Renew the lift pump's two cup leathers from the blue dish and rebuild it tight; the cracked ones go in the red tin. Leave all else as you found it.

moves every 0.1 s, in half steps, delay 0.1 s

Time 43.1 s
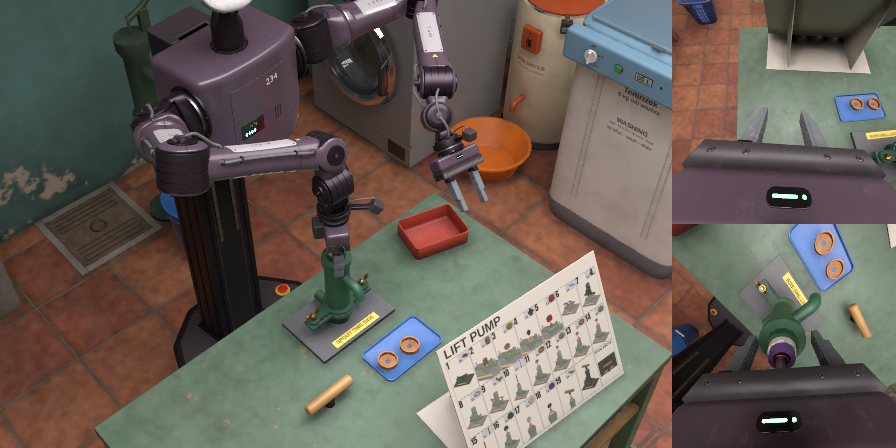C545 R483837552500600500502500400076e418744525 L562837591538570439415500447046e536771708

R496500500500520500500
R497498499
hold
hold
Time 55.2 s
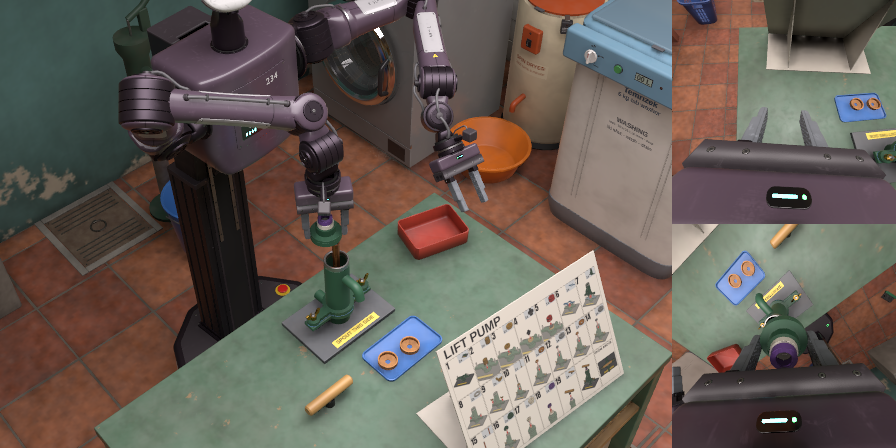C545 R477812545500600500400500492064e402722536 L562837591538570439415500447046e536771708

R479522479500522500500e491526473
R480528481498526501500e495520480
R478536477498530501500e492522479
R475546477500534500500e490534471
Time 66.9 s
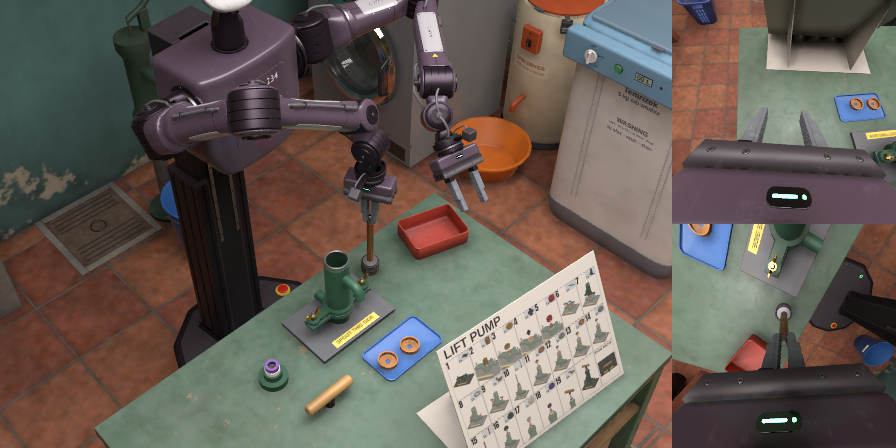C545 R503845590500600500406500533016e448737553 L562837591538570439415500447046e536771708

hold
hold
hold
hold
R496512500
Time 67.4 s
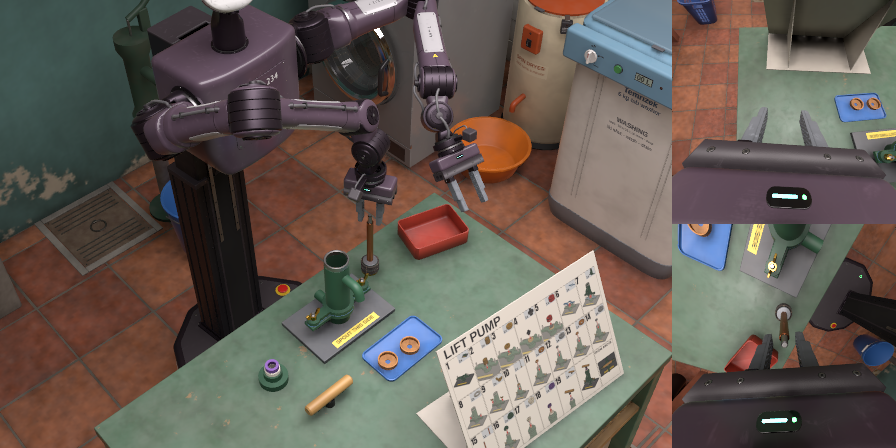C545 R503845590499600500406499533032e448737553 L562837591538570439415500447046e536771708

R498524501
R498524501501500497500
R498516501
R496510502
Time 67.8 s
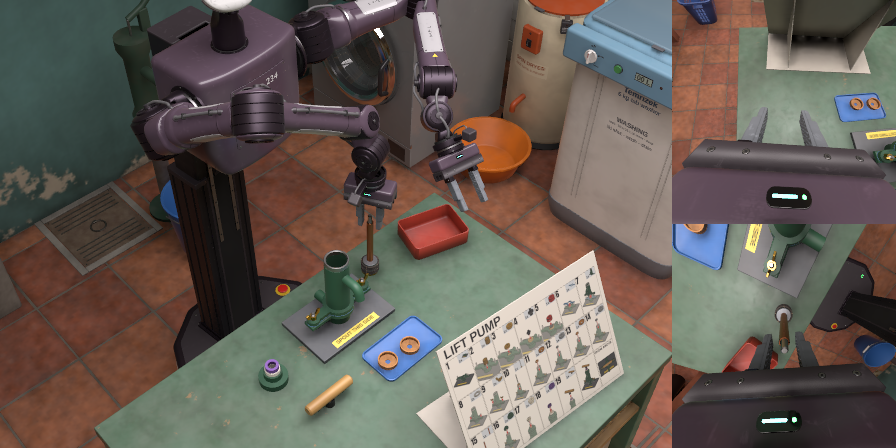C545 R503850590500600500406500533032e450740553 L562837591538570439415500447046e536771708

R496506502
hold
R497500499
R497498499500500500468
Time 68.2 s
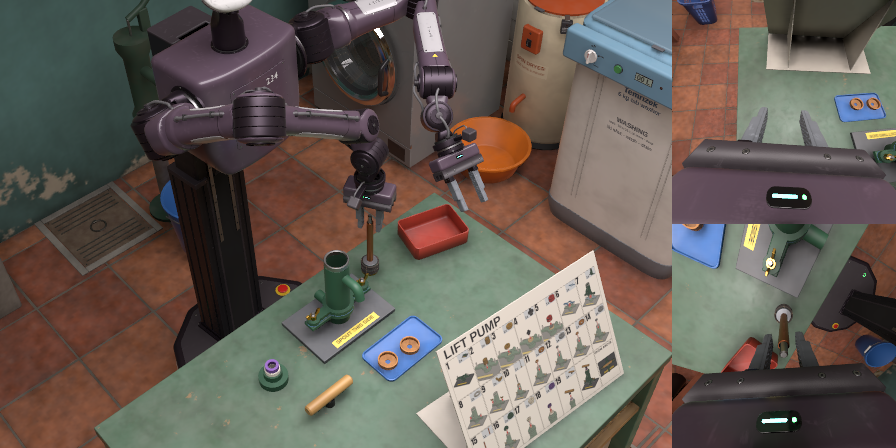C545 R503851590500600501406500533032e450740553 L562837591538570439415500447046e536771708

R497498499
hold
hold
hold
hold
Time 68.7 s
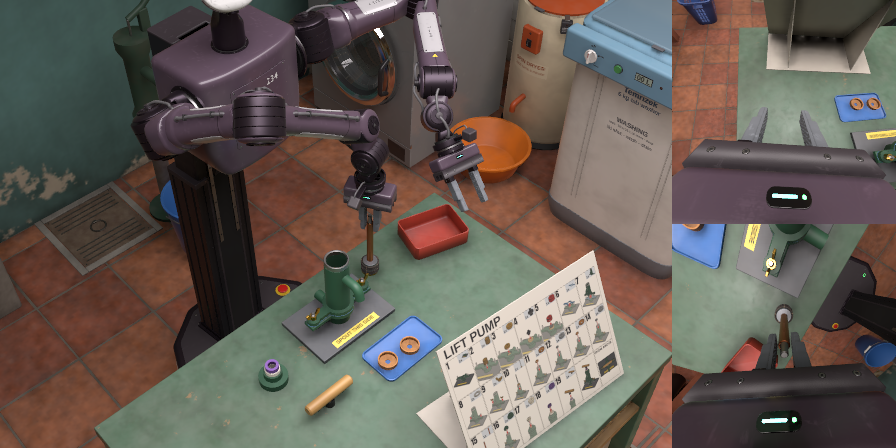C545 R503851590500600501406500533015e450740553 L562837591538570439415500447046e536771708

hold
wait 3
R497474499 L483508502500508500492
R497446499 L466518503500518500500
R496418502 L449526505500526500500
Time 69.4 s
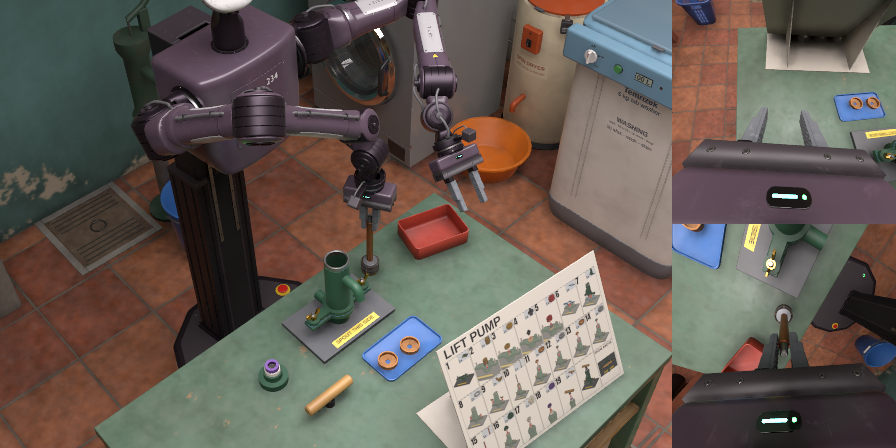C545 R503848590500600501406500533015e448737553 L560839591535570438413500451046e535772709

R496402502 L438532506500532500500
R498394501 L435536507500536500500
R497394499 L436536507500536500500
R497398499 L436538507500534500500
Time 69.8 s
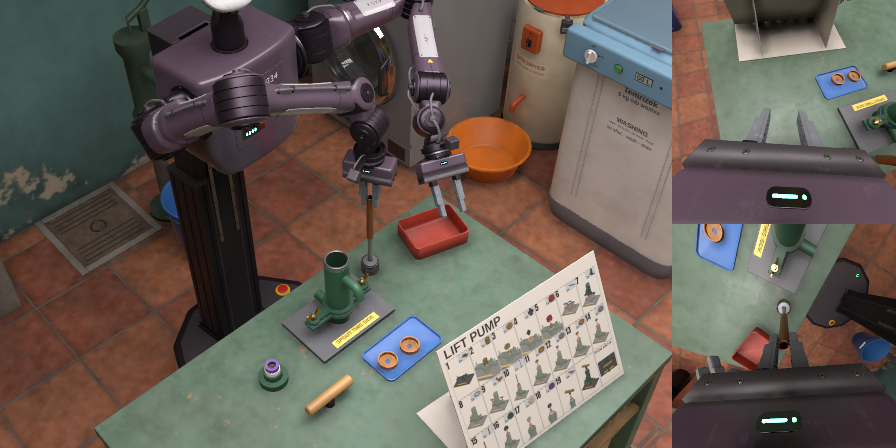C545 R503826590500600500406500533015e439726554 L547846593519570431403500474038e533775713

R494408496 L436538507500534500500
R477434489498504501500 L436536509500536500500
R459464480498508501500 L436536509500536500500
R433492468500510500500 L435536507500534500500
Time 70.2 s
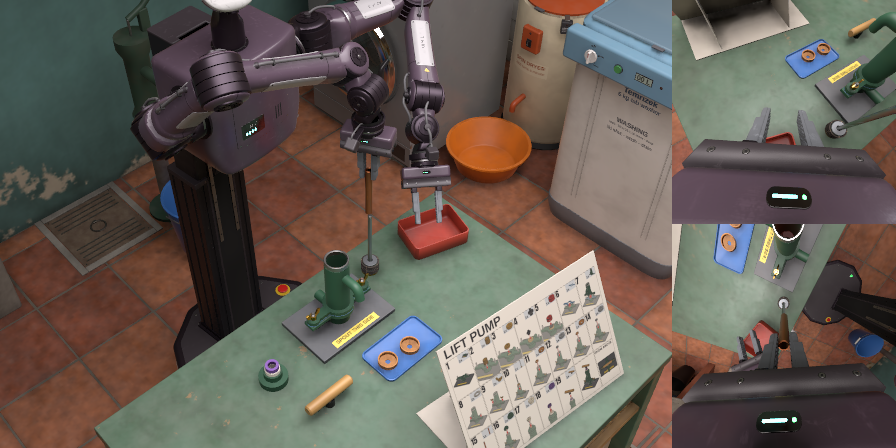C545 R500809588500600500406500535015e431720554 L534855595500570429400500501038e532777713

R416506456500514500500 L435538507500534500500
R410512453500516500500 L436538509500536500500
R417512458500514500500e434504456 L436536511500536500500
R437508471500510500500 L439534512500532500500
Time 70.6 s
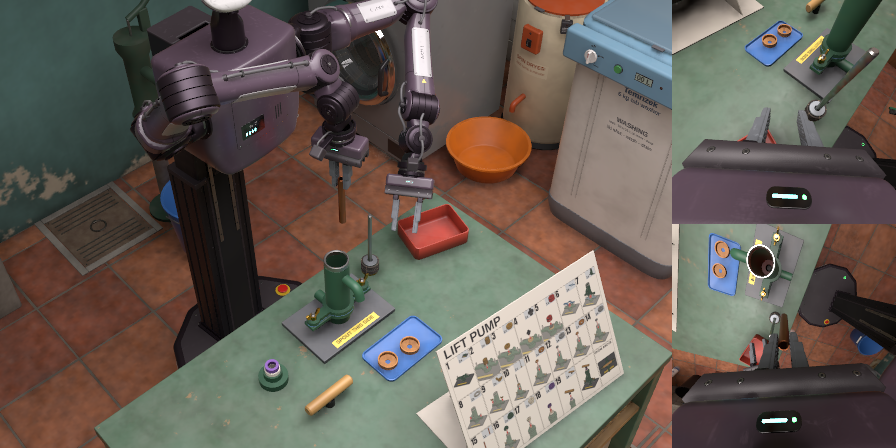C545 R482811579501600500410501544015e416721541 L520864596480570431404500528038e534778710

R458504483499506503500 L445532511498530501500
R475502490499504503500 L460526509500522500500
R488500495 L474514506500514500500
L482508504500508500500
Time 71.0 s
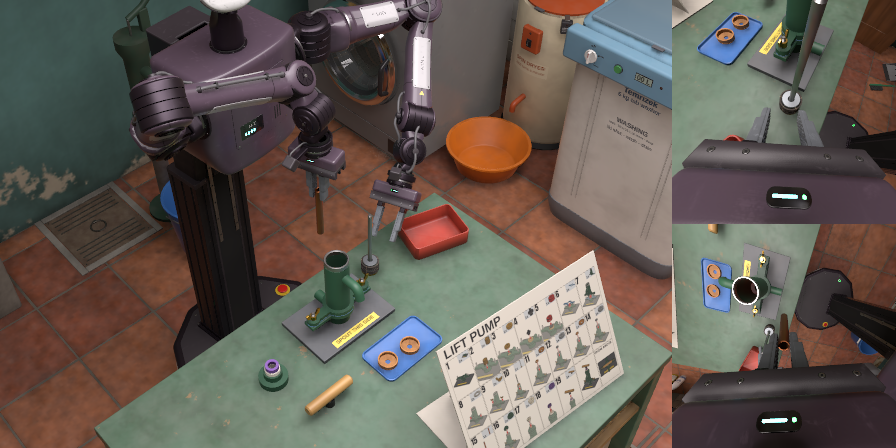C545 R475812575500600500413500549015e410721539 L509870598467570436411500546038e537780706

R496498500 L489504501500504500500
L496500500500502500500
R496498500
hold
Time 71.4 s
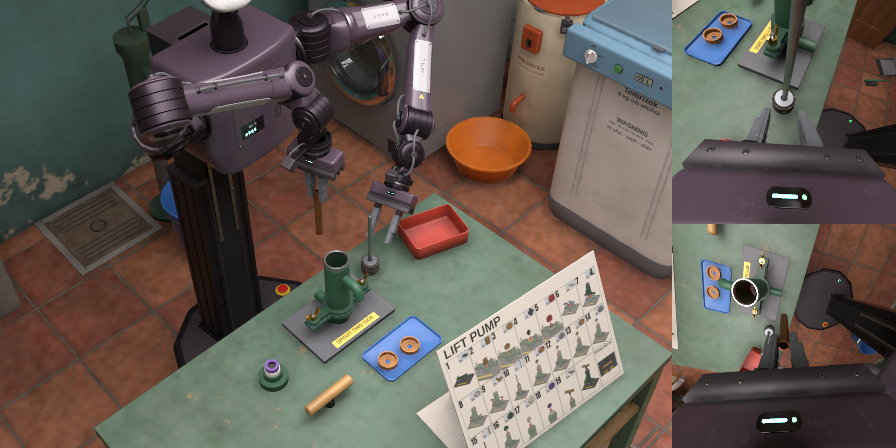C545 R474812575500600500413500548015e410721539 L508871599465569437413500549038e537780705

L497498499
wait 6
L497498499
hold
hold
L486504480
L474510461
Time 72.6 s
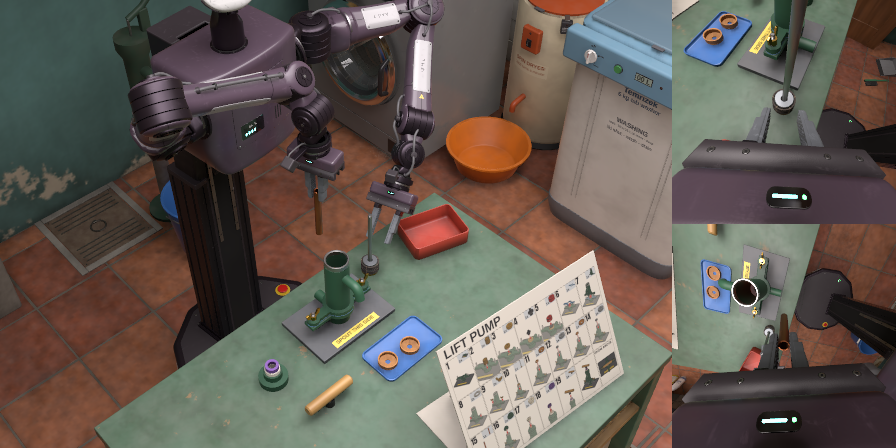C545 R474812575500600500413500548015e410721539 L507872597465569437413500549038e538781703

L471514454
L475516459
L482516473
L490516489
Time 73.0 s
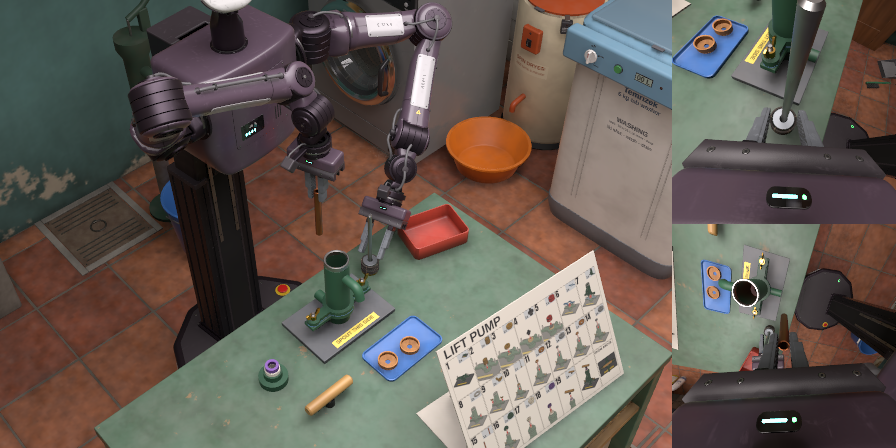C545 R474812575500600500413500549015e410721539 L502875588465570437413500549038e541784692

L497512499
L498508501
hold
L498500501502500499500
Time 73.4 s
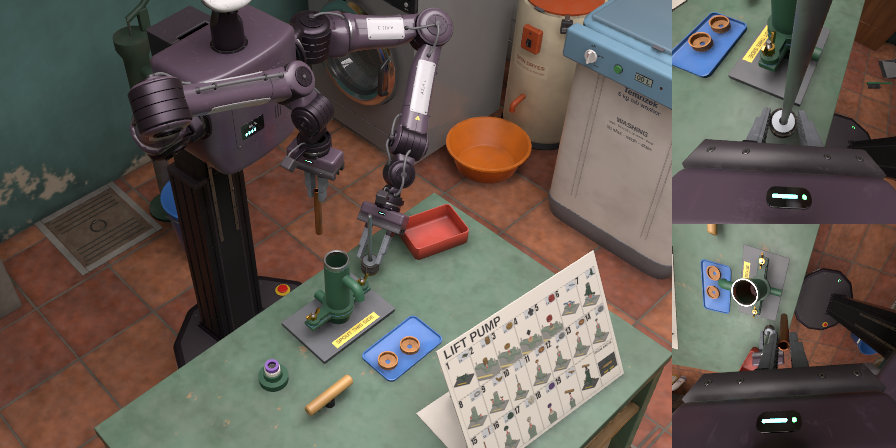C545 R474812575500600500413500548015e410721539 L502877588465569437413500549038e542785691

L498500501502500499482
hold
L498502501
hold
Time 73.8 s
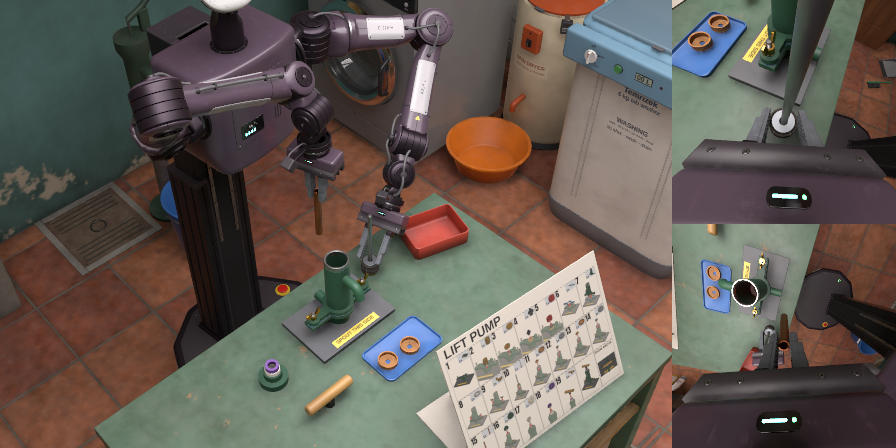C545 R474812575500600500413500548015e410721539 L502877588465570437413500549036e542785691

hold
hold
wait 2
L496478502
L496450502
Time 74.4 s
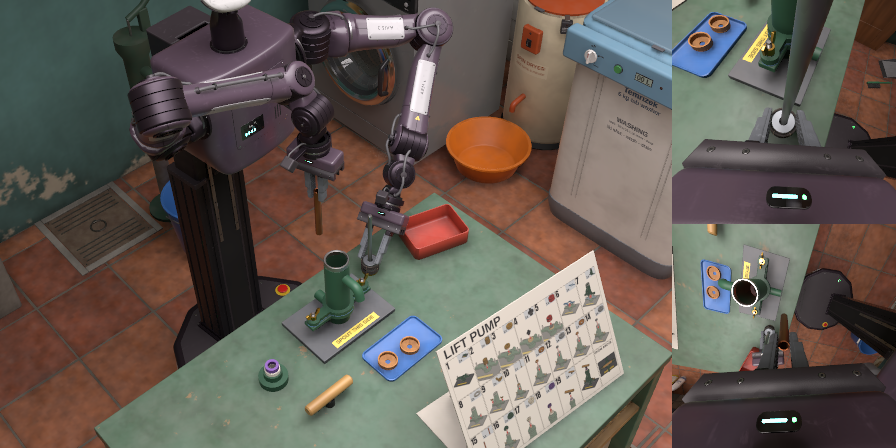C545 R474812575500600500413500548015e410721539 L502876588465570438413500549034e541784692

L497422499
L497404499
L497398499
L496398497
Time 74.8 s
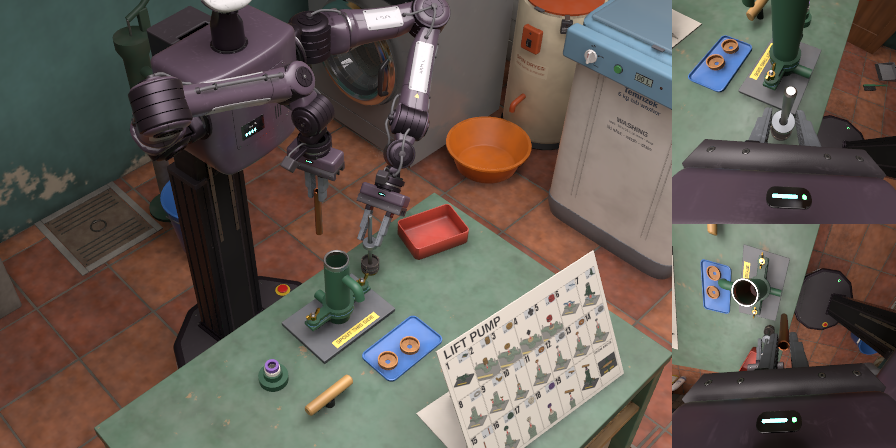C545 R474812575500600500413500548015e410721539 L502856588466570437413500549034e540777699

L496396497e493462521
L498400496
L500416491
L506438481
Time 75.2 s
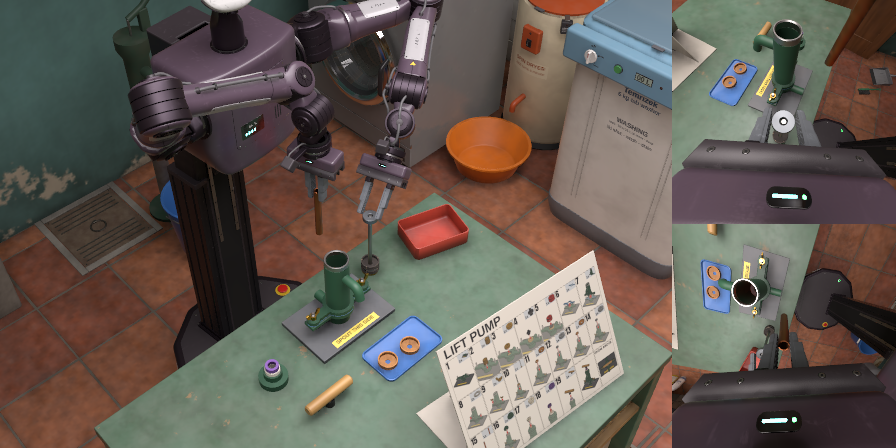C545 R474812575500600500413500548015e410721539 L502836587466570438413500549034e538771703

L517466458500498500500
L530496439500494500500
L535528430498494501500
L535552430498492501500e519508426
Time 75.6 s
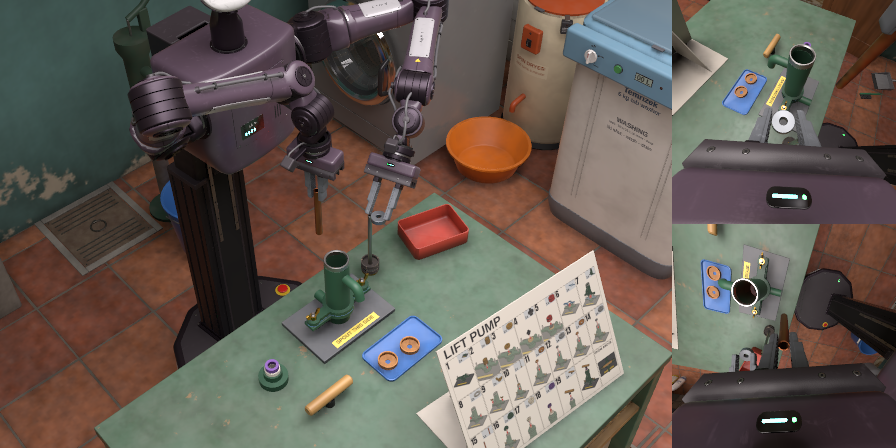C545 R474812575500600500413500548015e410721539 L508834575467570437411500546034e542769692

L532566433500492500500
L530570439499492498500
L529574441499492498500
L529576441499492498500
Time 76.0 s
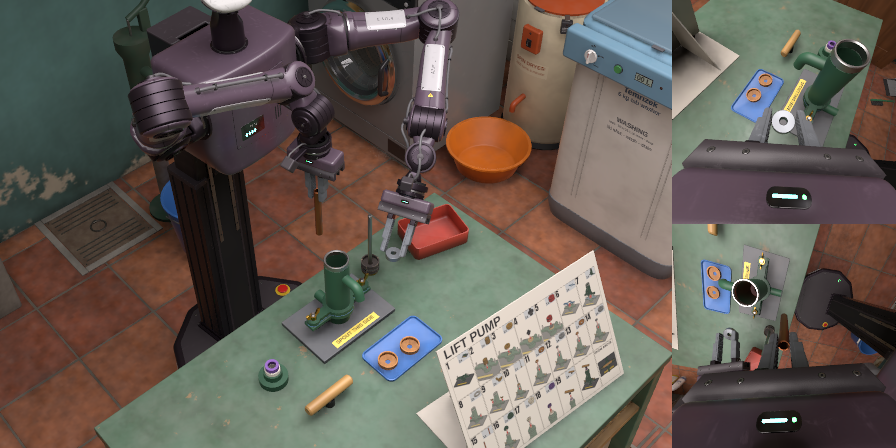C545 R474812575500600500413500548015e410721539 L516850560470570435409499541034e545774676

L531576440499492498500
L532574442499492498500
L529570446499492498500
L524564453499492498500
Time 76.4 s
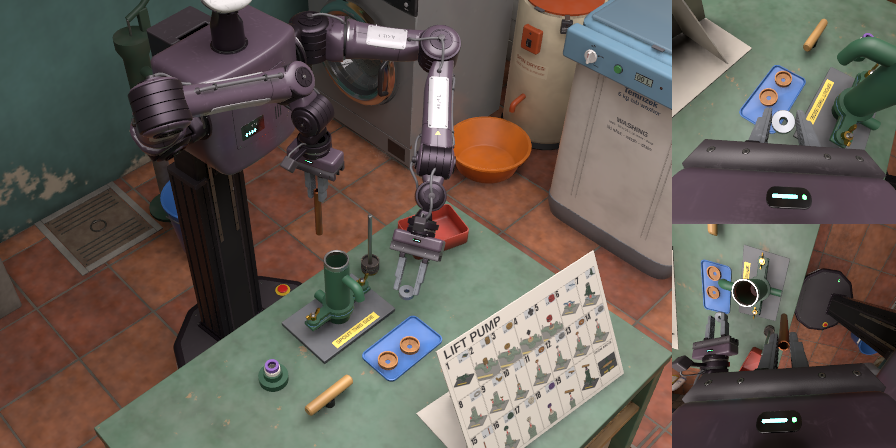C545 R474812575500600500413500548015e410721539 L523866547474570434407500536034e544783661

L517546467
L512528479500496500500
L506516490
L503508496
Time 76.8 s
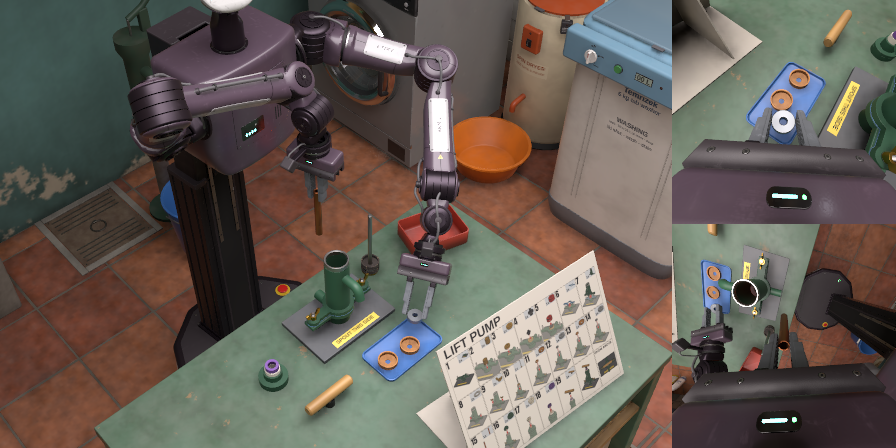C545 R474812575500600500413500548015e410721539 L526874541476570433406499533034e542788655

L502502499
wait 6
L499498503
hold
hold
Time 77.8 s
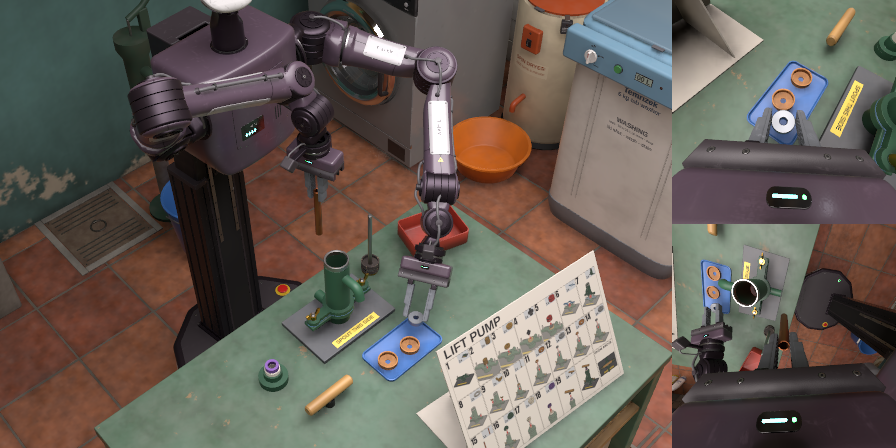C545 R474812575500600500413500548015e410721539 L526875541476570433406500533034e541788655

hold
L491502478
L483506455497500499500
L478512446
L483516451
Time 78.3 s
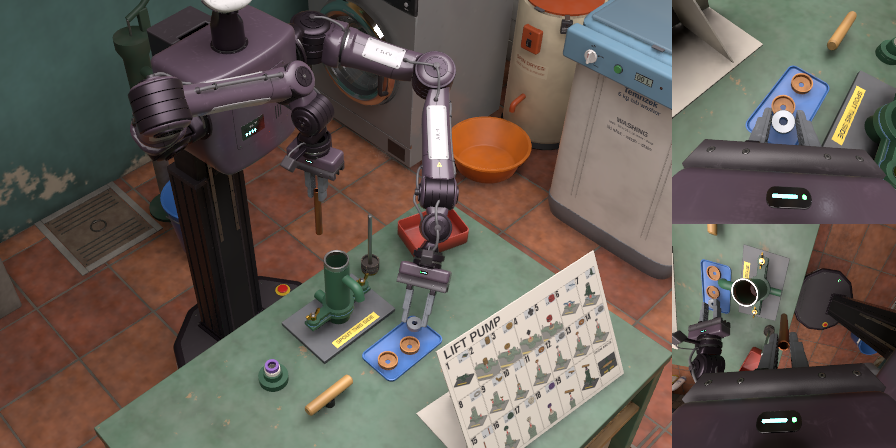C545 R474812575500600500413500548015e410721539 L524876535476570432406500533034e539791647

L488518470
L494522492
L498516501
L499508503500500500510
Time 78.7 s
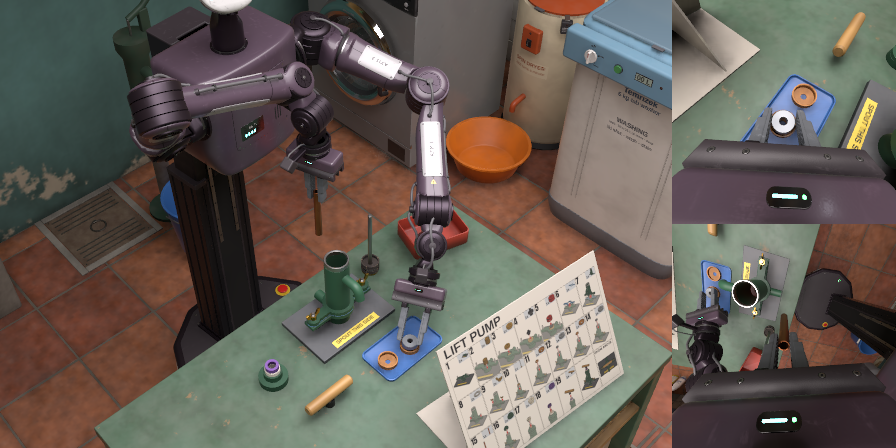C545 R474812574500600500413500548015e410721539 L522881529476569432406500533034e536794642

L499504503
L498502501
hold
hold
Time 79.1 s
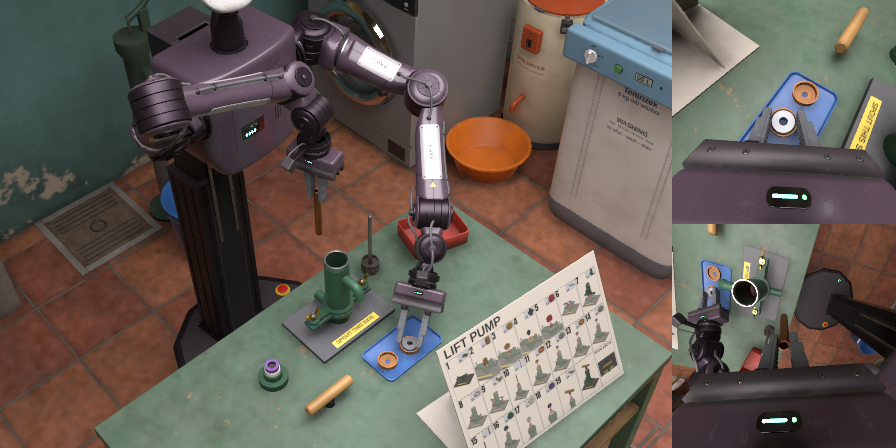C545 R474812575500600500413500548015e410721539 L522882528476570432406500533044e536795642

hold
hold
L499498503
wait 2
L498478505
L498462514500500500513
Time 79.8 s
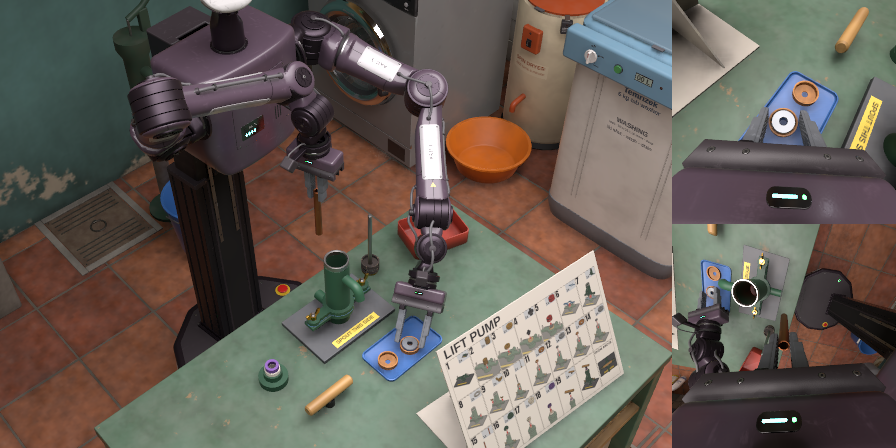C545 R474812575500600500413500548015e410721539 L522882529476570432406500533044e536794643

L501466538e519472531
L499478561499504498500
L500488582500506500500
L500494596500506500500
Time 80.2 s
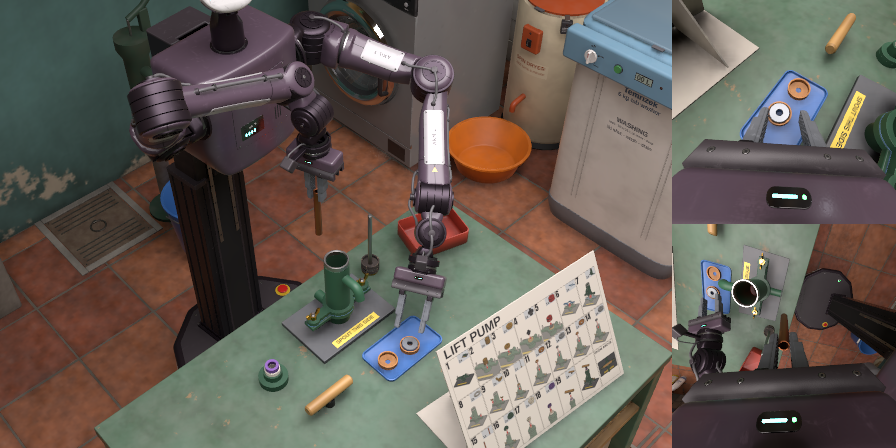C545 R474812575500600500413500548015e410721539 L522875539476570432406501535047e541788654

L500494600500506500500
L500494600500506500500
L500494600500506500500
L499494598501508502500
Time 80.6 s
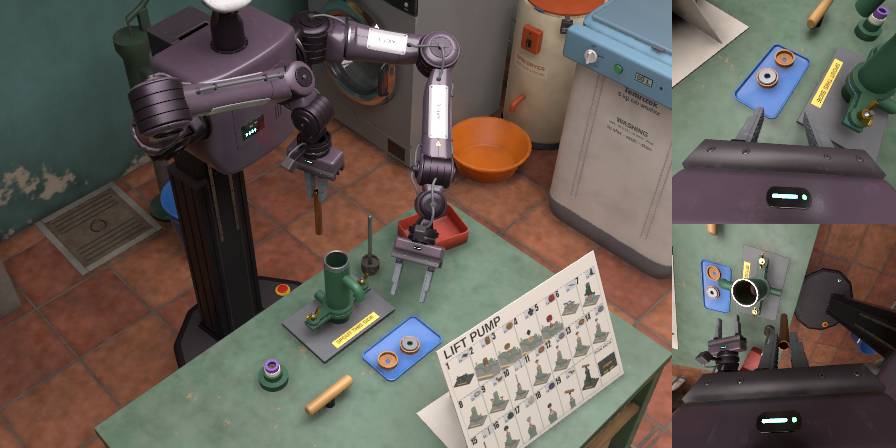C545 R474812575500600500413500548015e410721539 L523874561473570433408501538057e544784674

L499494598501508502500
L497494599500506500500
L485494596500508500500
L469494591500508500500
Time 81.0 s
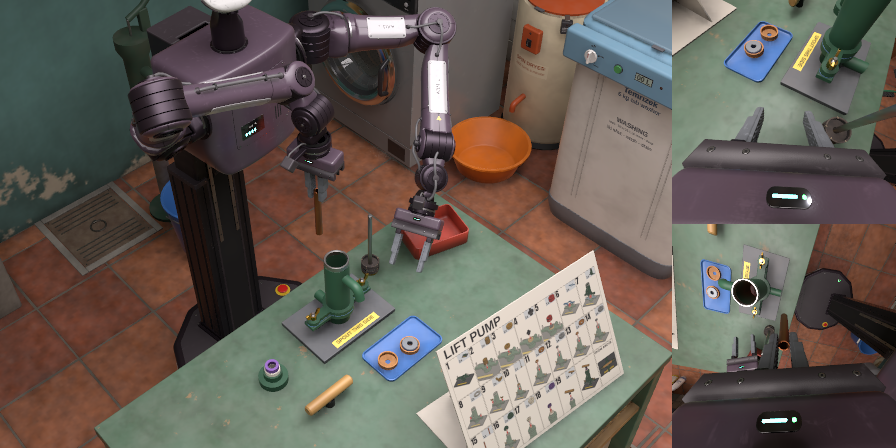C545 R474812575500600500413500548015e410721539 L523873583470570435410501543057e541781694

L450496571500508500500
L439498548500506500500
L446500526501504502500
L461500512501504502500
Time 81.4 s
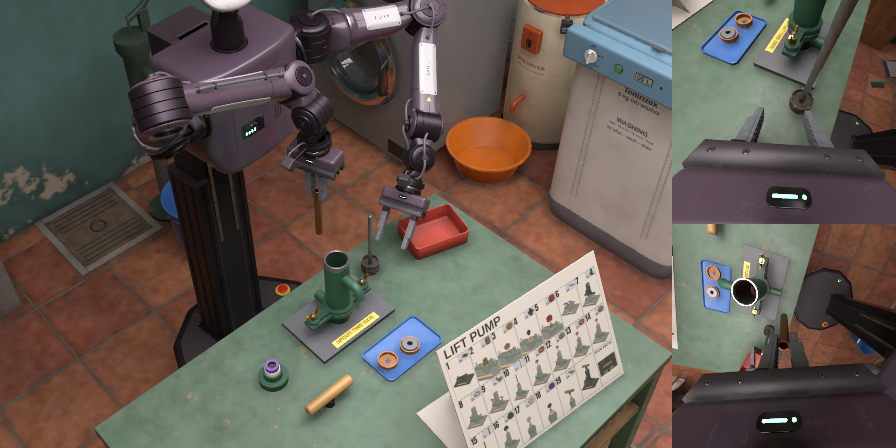C545 R474812575500600500413500548015e410721539 L512872597466569436412501547057e537781704

L478498504
L487498502
hold
L496498500
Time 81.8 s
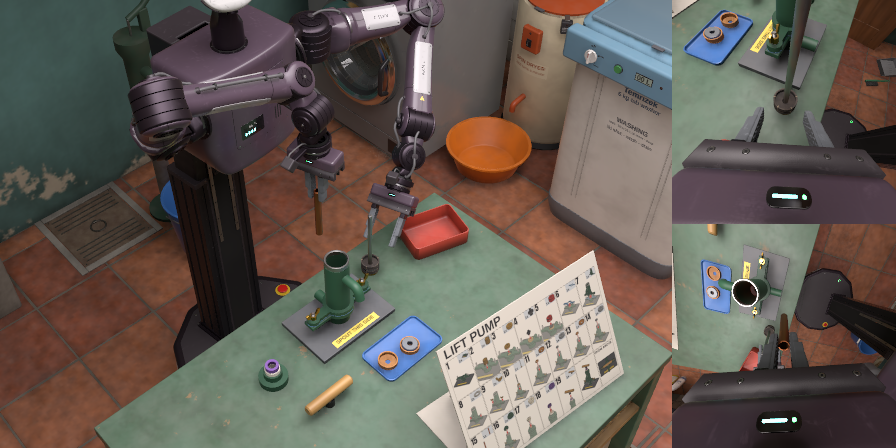C545 R474812575500600500413500549015e410721539 L508872598465569437413500548057e537781705

hold
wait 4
L497500499
hold
hold
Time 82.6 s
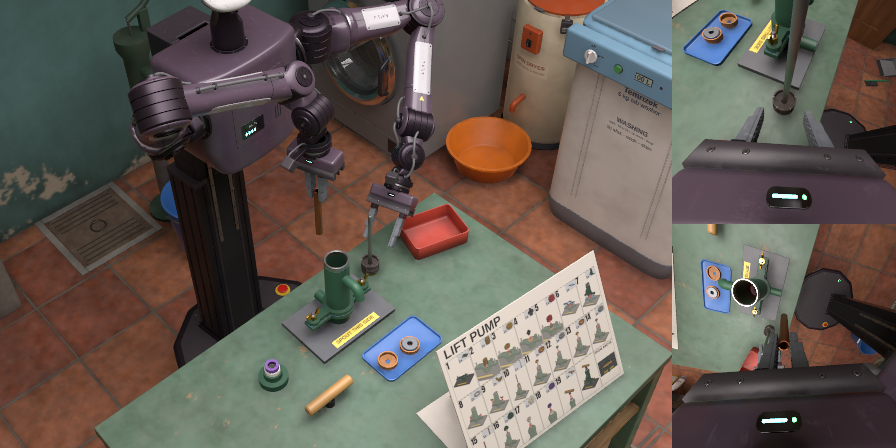C545 R474812575500600500413500548015e410721539 L508872598465569437413500549057e537781704

L496498500
hold
L496500497
L489508487
L481516476
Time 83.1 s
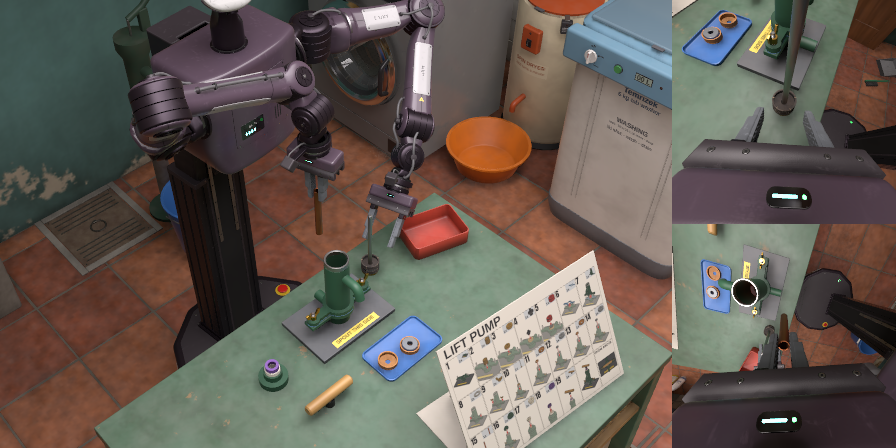C545 R474812575500600500413500548015e410721539 L507873597465569437413500549057e538782703

L480520468502500499500
L480522468
L481516476
L488510484
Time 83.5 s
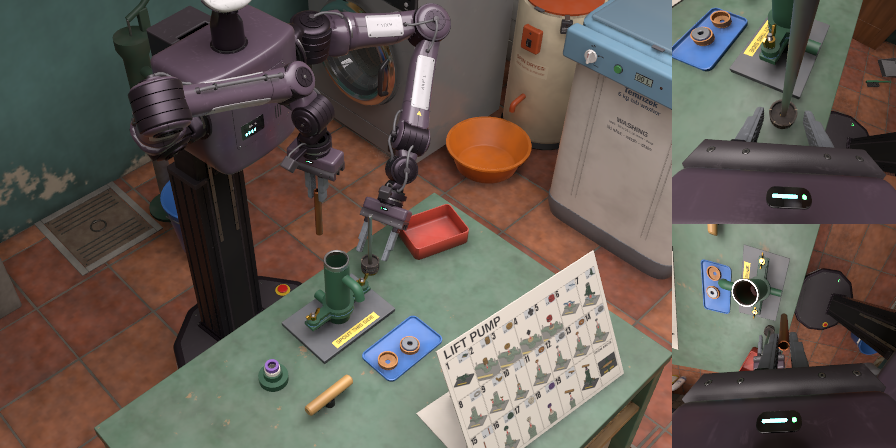C545 R474812575500600500413500549015e410721539 L503878590465570438413500549057e541785694

L493504490
L496502495
hold
hold
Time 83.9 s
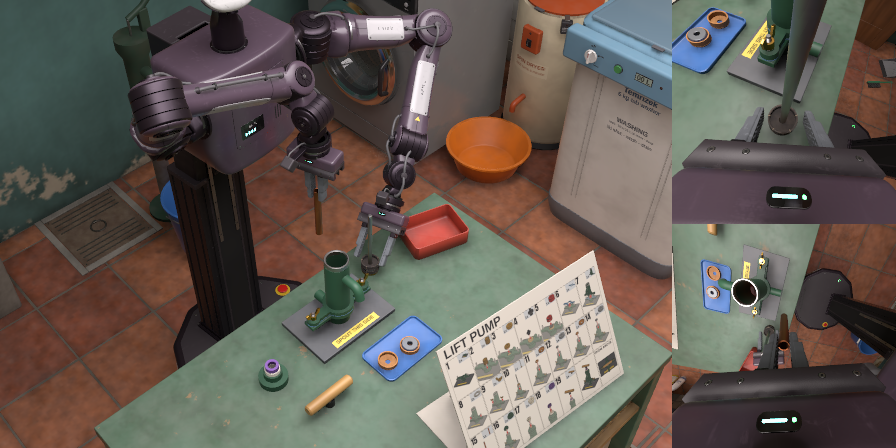C545 R474812575500600500413500548015e410721539 L502879589465570437413500549057e541786692

L498498501500500500471
L497498499
hold
hold
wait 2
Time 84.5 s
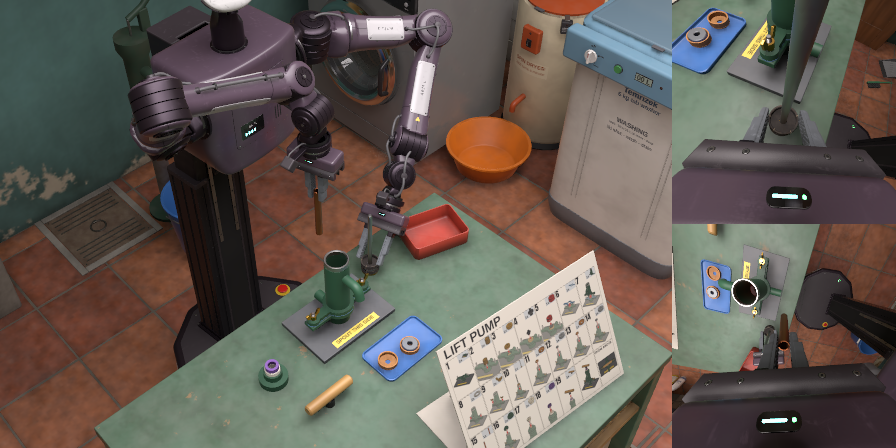C545 R474812575500600500413500548015e410721539 L502879588465570437413500549042e541786692

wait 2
L498474501
L498446501
L497422499
L497406499
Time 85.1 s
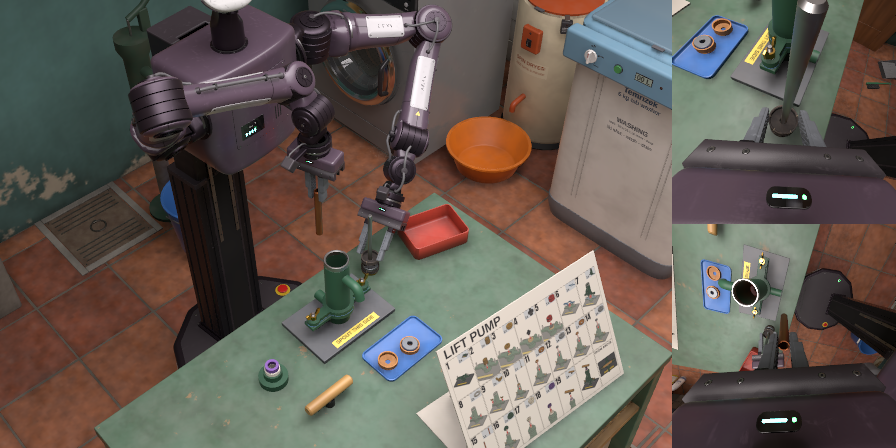C545 R474812575500600500413500548015e410721539 L502871589465570437413500548042e540782696

L497398499
L497396499
L496396500
L497400499
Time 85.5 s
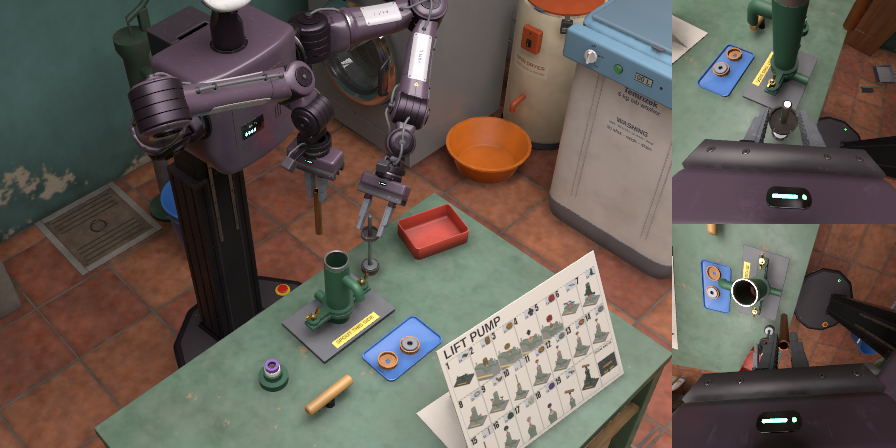C545 R474812575500600500413500548015e410721539 L502848588465570437412500548042e538775704

L501418502e494472514
L508442507499498498500
L520468514499492498500
L536488523500486500500
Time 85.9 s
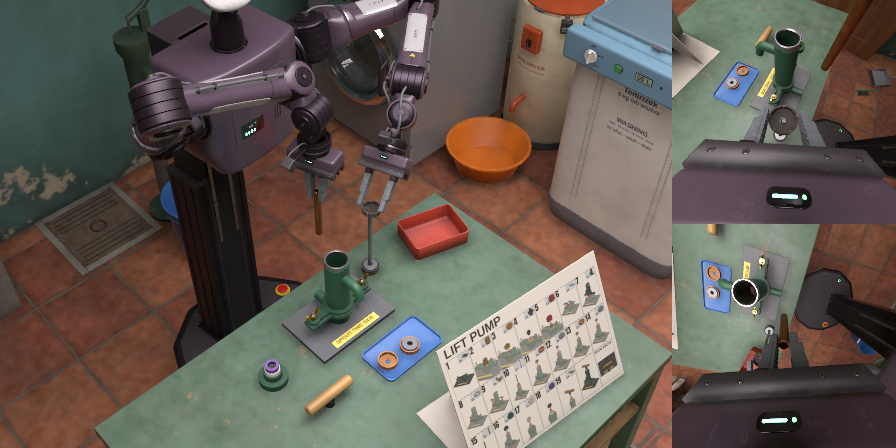C545 R474812575500600500413500548015e410721539 L504833590467570437412501547042e535772709

L539508525500484500500
L536524524500484500500
L536536523500482500500
L537542522500476500500
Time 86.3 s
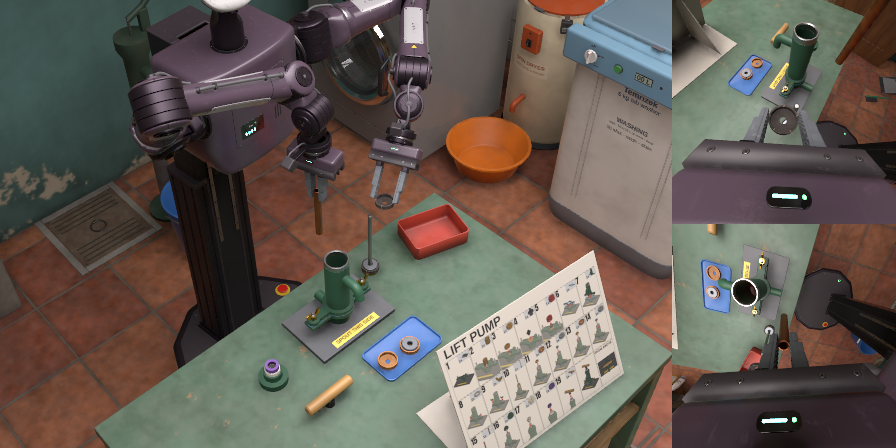C545 R474812575500600500413500548015e410721539 L513836595475570433407500536042e530774717

L544554525500470500500
L551568531500466500500
L555576535499464498500
L556578537501464497500
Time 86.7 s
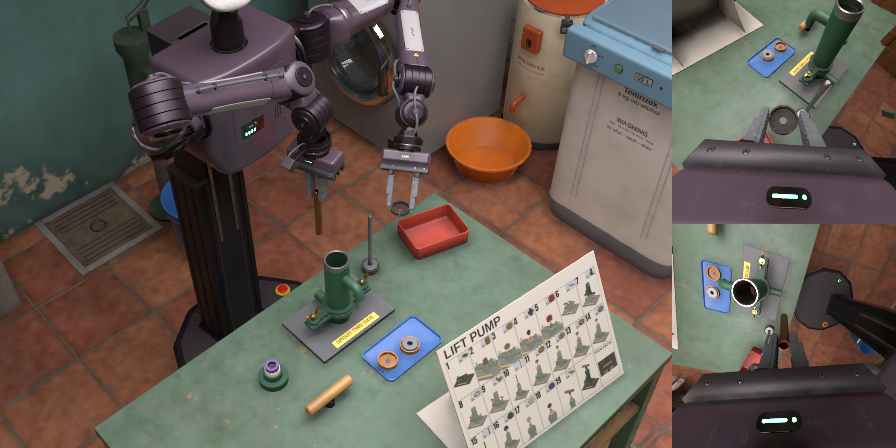C545 R474812575500600500413500548015e410721539 L524849601491570429401500513042e525777723

L552574534502468499500
L546566531500472500500
L534550524499478498500
L520532514499484498500
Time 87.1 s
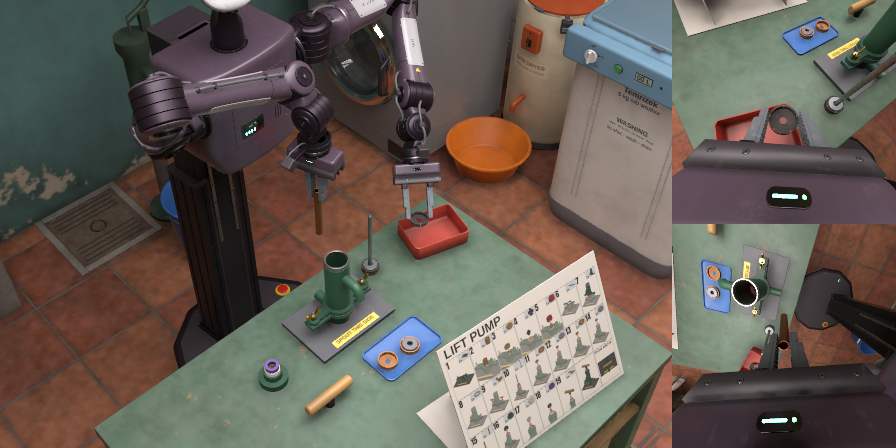C545 R474812575500600500413500548015e410721539 L535865608508570429401500490042e525779723

L511516508500492500500
L504506505500496500500
L499502503
hold
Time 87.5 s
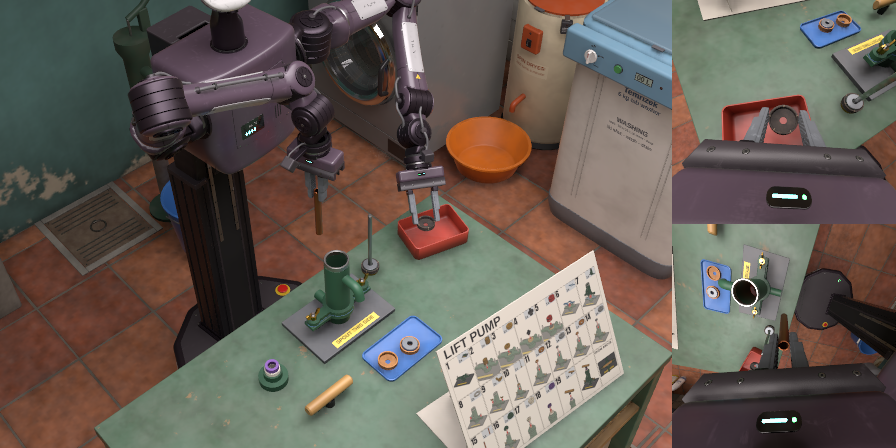C545 R474812575500600500413500548015e410721539 L538869610512570429401500484042e525779723

hold
hold
hold
L497516499
L497536499
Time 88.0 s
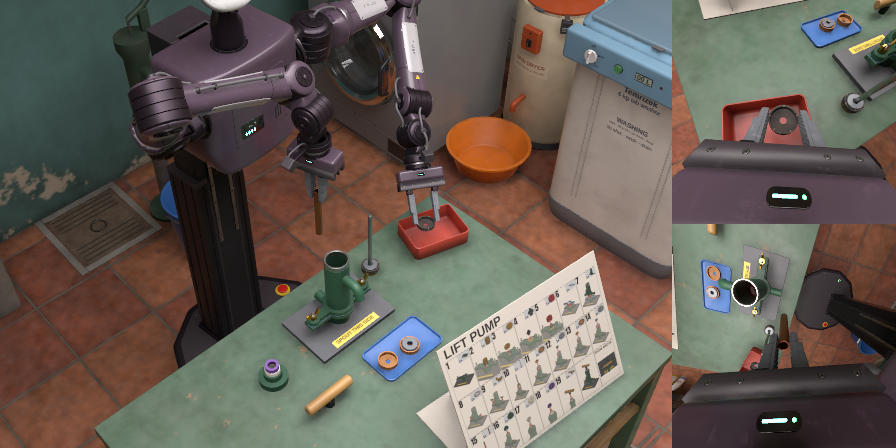C545 R474812575500600500413500548015e410721539 L538871610512570429401500484042e526779722

L497548499
L497548499
L496538502
L498524501
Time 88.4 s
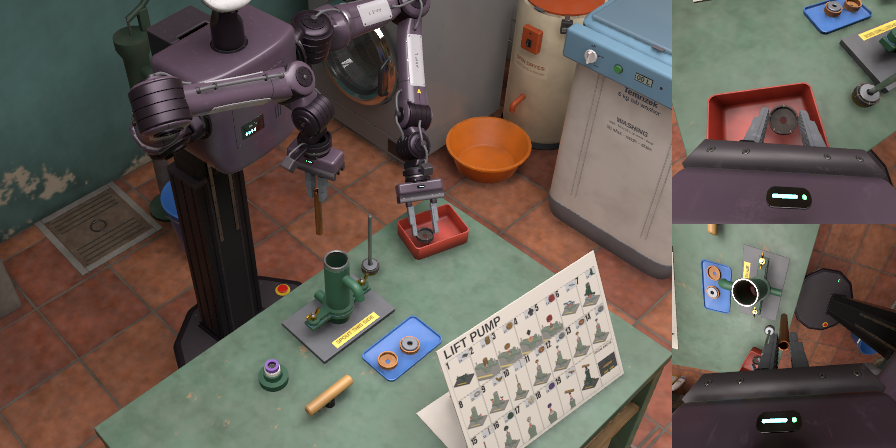C545 R475812575500600500413500548015e410721539 L538881610512570429401500484042e530782717

L497514499
L498506501500498500510
L496502502500500500509
hold
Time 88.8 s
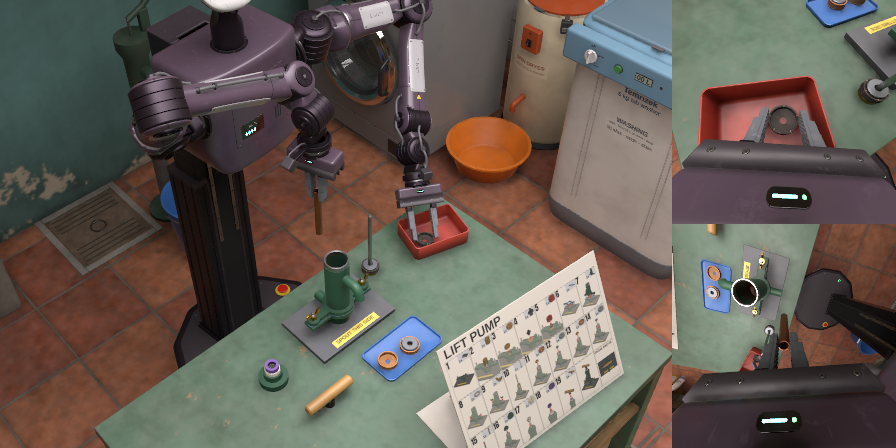C545 R474812575500600500413500548015e410721539 L538883610512570429401500484042e531783715

L497500499
hold
hold
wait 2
L498472501
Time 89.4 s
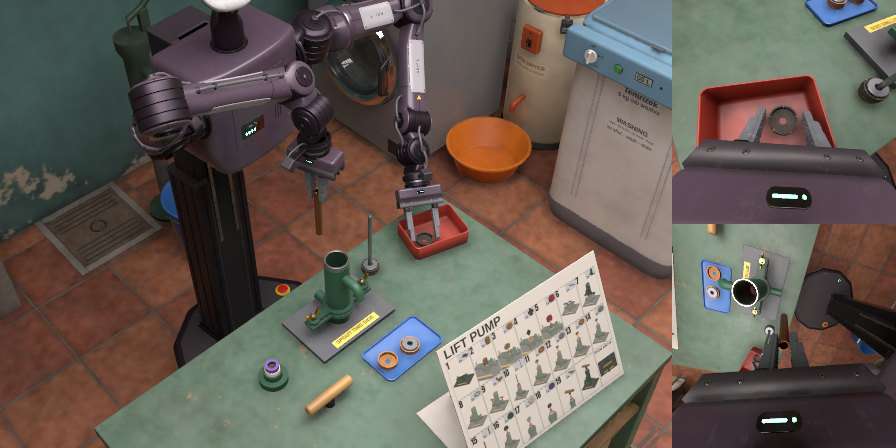C545 R474812575500600500413500548015e410721539 L538884610512570429401500484051e531783715

L498446501
L495436498
L489440496501500502487
L483456493501506502500
